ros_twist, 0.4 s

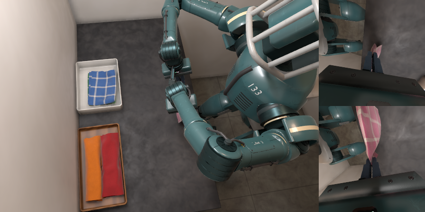R 281 -137 152, -31 8 -95, 95 -6 -32, 5. L 293 8 152, -30 -3 -95, 95 -7 -30, 4. Camera 511 372 1063, -12 -40 -91, -99 15 6

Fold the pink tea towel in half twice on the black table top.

right_twist: {linear: {x: 0.001, y: 0.000, z: 0.000}, angular: {x: 0.00, y: 0.00, z: 0.01}}
right_gripper: {position: 0.000}
left_twist: {linear: {x: 0.000, y: 0.000, z: 0.000}, angular: {x: 0.00, y: 0.00, z: 0.00}}
left_gripper: {position: 0.000}
